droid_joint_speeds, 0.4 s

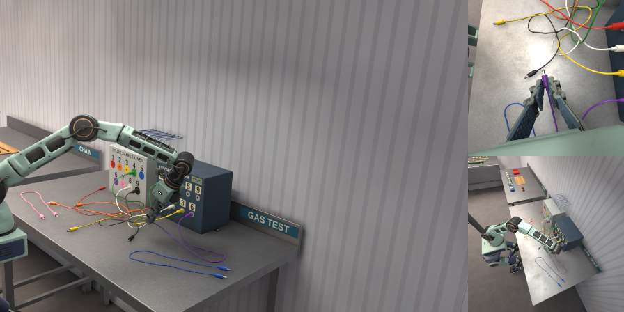R joints 29 50 -19 64 31 94 -152, 494 -260 93, -9 49 -87, 98 20 1, 12. Torso joints 297. Base. Camera -485 -1447 741, 75 62 -24, 65 -76 8

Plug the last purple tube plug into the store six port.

[-0.48, -0.65, -0.16, 0.90, 0.37, -0.55, 0.82, 1.00, 0.001, 0.000, 0.000, 0.000]
